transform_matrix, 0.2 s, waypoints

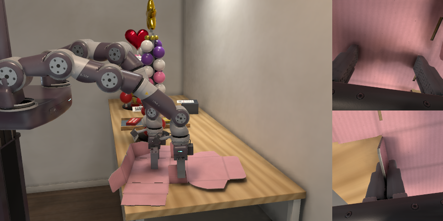R 608 -119 43, 3 0 -100, 2 100 0, 7. L 500 60 15, 0 0 -100, 1 100 0, 94. Base. Camera 584 -1220 572, -3 97 -25, 100 2 -1
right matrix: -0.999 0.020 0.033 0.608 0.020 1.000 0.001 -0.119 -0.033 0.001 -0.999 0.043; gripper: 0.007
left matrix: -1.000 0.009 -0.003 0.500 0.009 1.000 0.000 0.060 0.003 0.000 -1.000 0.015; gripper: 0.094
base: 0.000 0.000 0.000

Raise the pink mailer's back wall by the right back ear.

right matrix: -1.000 0.018 0.002 0.584 0.018 1.000 0.002 -0.119 -0.002 0.002 -1.000 0.053; gripper: 0.006
left matrix: -1.000 0.007 -0.001 0.500 0.007 1.000 -0.003 0.061 0.001 -0.003 -1.000 0.004
